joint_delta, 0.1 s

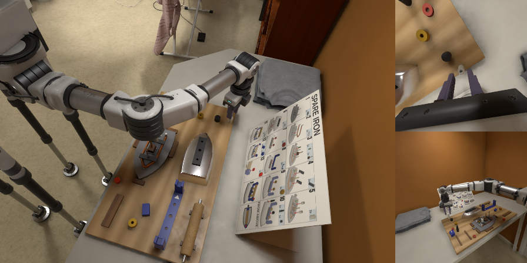R joints 13 94 -93 74 -85 88 -96, 804 254 74, 0 0 -100, 39 92 0, 30. Torso joints 599. Base. Camera 786 -374 752, -10 59 -80, 96 27 7

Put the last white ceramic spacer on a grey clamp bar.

R500486489501489485496500 B500500500
